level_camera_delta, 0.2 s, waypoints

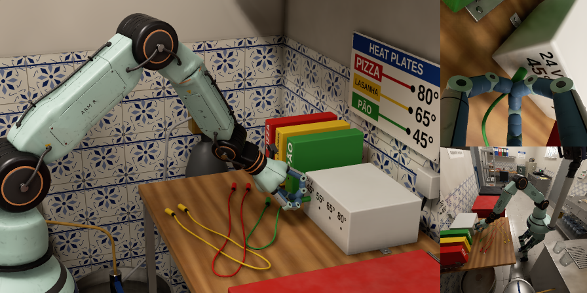R 197 761 1529, 71 69 15, 51 -35 -78, 1, tips 0 -10 133, 3 3 129, -9 7 134. Base. Camera 817, 0 37 93, 100 0 0

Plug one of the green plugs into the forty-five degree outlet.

R500500499500500500503t500515489i487491488m520486481 B500500500
